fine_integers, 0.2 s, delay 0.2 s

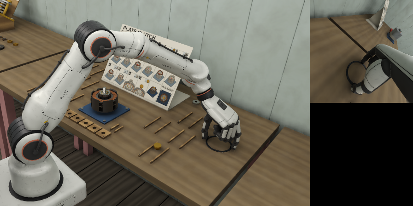R 680 -292 21, 0 0 -100, 27 -96 0, 65, tips 21 8 177, 21 126 179, 9 62 103, -14 57 92, -30 56 83. Base. Camera -298 -812 802, 64 57 -51, 70 -71 7
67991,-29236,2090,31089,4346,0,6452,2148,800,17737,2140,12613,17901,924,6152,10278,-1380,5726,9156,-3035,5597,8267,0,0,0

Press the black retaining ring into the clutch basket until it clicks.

67965,-29228,1970,31111,4339,-22,5102,2196,2176,17675,2195,11306,17827,922,6134,10112,-1380,5720,9005,-2942,5580,8138,6,20,0
